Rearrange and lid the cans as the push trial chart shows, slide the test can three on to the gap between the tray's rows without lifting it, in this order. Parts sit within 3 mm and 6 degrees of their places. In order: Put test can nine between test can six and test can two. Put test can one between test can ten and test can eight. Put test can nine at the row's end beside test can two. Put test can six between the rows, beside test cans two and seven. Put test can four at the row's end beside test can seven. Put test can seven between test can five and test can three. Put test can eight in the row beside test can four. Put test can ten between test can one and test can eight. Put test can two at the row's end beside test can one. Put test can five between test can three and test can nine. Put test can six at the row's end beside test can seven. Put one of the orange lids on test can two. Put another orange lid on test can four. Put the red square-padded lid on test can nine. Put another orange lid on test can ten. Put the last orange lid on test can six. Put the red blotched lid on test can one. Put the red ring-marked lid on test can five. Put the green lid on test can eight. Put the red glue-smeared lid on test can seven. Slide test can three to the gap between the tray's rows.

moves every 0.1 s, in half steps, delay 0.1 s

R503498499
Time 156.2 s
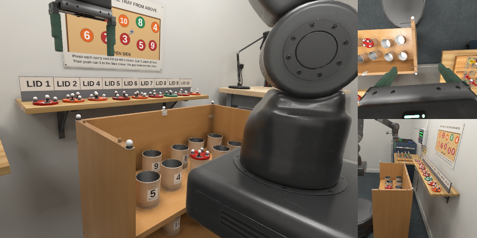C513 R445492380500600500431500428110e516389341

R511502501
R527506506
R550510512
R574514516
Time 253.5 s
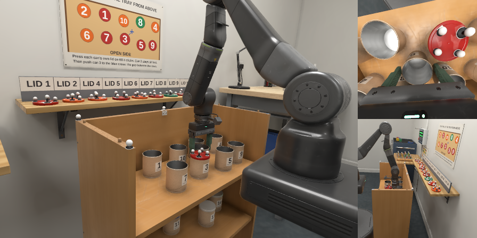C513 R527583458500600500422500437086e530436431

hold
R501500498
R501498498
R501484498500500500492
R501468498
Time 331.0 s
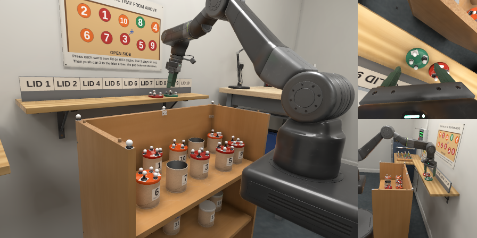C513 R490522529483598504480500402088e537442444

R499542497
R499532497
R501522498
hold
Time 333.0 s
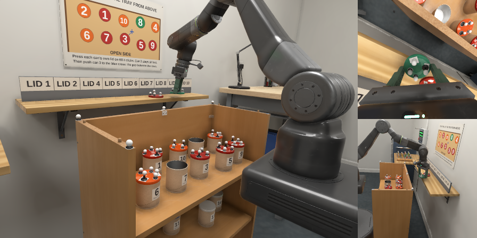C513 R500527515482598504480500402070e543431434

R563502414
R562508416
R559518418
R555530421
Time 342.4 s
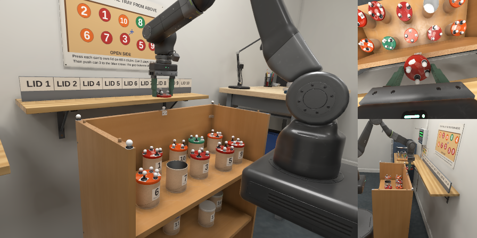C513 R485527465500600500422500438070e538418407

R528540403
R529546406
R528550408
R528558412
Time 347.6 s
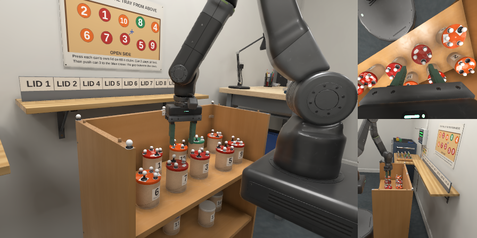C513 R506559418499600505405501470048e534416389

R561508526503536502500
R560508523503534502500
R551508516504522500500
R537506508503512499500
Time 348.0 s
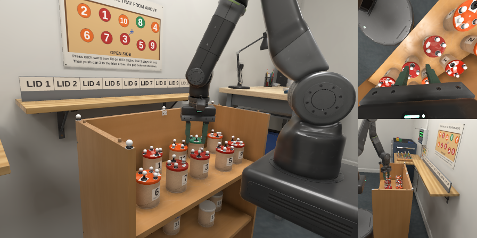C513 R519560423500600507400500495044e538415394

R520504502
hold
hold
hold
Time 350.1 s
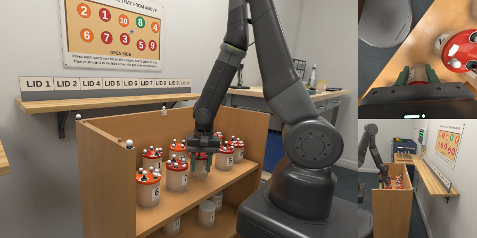C513 R524587424500600509400500501044e539441395

hold
R501500505
R502502513
R501502519
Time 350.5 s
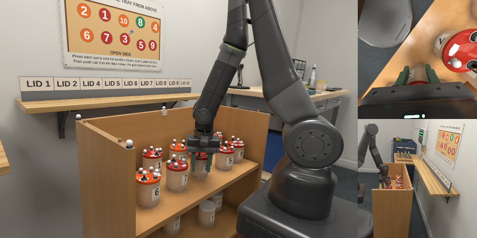C513 R524587425500600509400500501044e538441395

R500500521502500501500
R501500522
R502500524
R502500529
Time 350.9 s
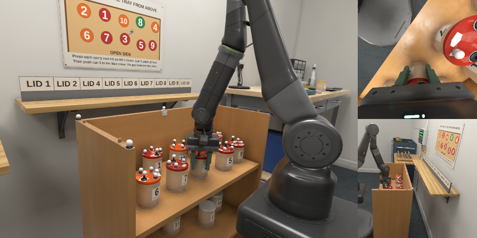C513 R524587429500600509400500501044e538442398

R501498531
R500500532
R501500535
R502500533
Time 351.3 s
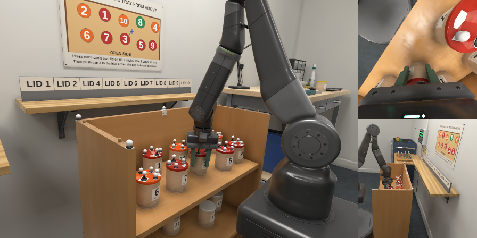C513 R524587435500600509400500501044e539443402

R503498532500500500500
R502498529
R501498526
R500500521
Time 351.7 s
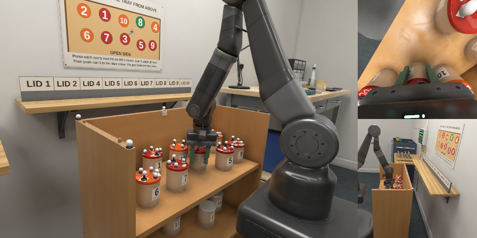C513 R524587442500600509400500501044e540444406

R501500514
R499500509
R501498503
hold
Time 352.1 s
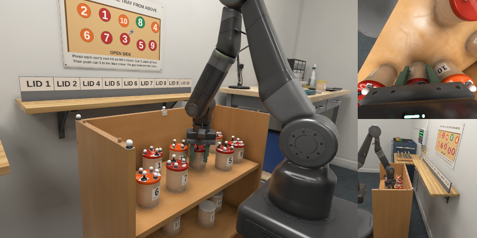C513 R524588446500600509400500501044e540444408

hold
R501496491
R500492484
R502482485
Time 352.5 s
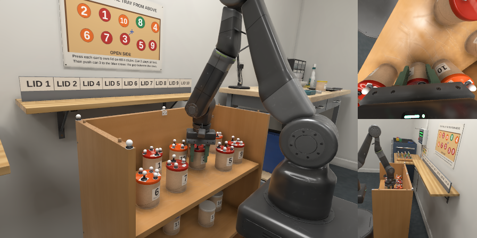C513 R524587445500600509400500501044e540444408

R503470488
R502448485
R502428480500500500540
R501412475500500500540
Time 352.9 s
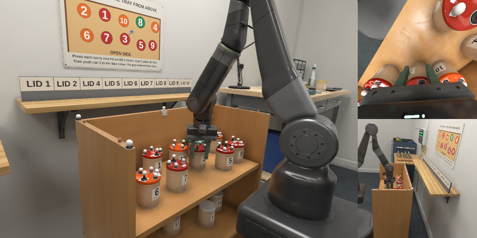C513 R524581442500600509400500501044e546440402

R500404472500500500540
R499400474500500500540
R498402476498500499540
R500410477498500499532
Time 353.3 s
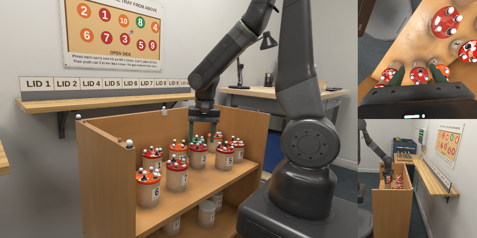C513 R524561437500600510400500501078e564432387

R499420481
R501440487
R501460494
R501480498
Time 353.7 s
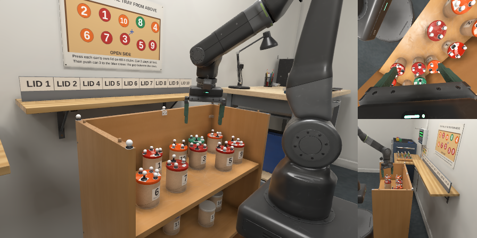C513 R524544433500600509400500501110e578429378

hold
hold
hold
hold
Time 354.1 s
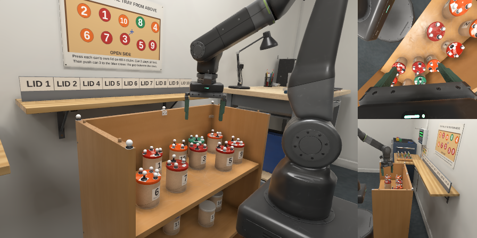C513 R524541433500600509400500501110e579429377

hold
hold
hold
hold
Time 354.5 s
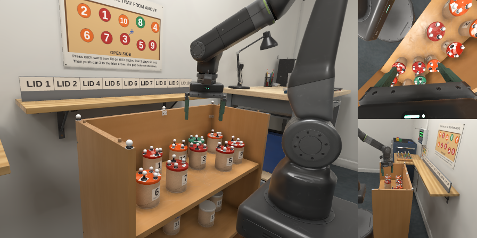C513 R524541433500600509400500501110e579429377

hold
hold
hold
hold
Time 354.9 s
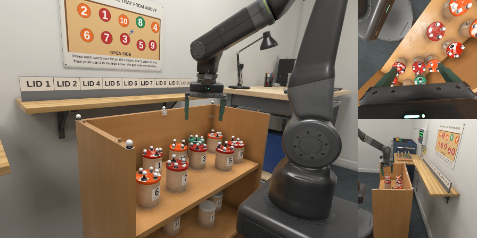C513 R524541433500600509400500501110e579429377

done
